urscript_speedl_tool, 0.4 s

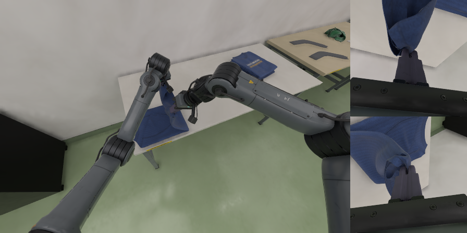R -9 457 331, -55 82 18, -82 -47 -34, 3. L -84 456 518, -12 86 49, -92 9 -37, 3. Base. Head 6 57. Camera 1516, 0 84 54, 100 0 0

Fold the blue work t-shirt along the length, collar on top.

speedl(in_tool([-0.007, -0.035, -0.017, 0.00, 0.00, 0.00]), a=5) # right
rq_move(255) # right
speedl(in_tool([0.002, -0.039, 0.002, 0.00, 0.00, 0.00]), a=5) # left
rq_move(252) # left
set_base([-0.021, 0.035, 0.000])
set_head([0.00, 0.00])
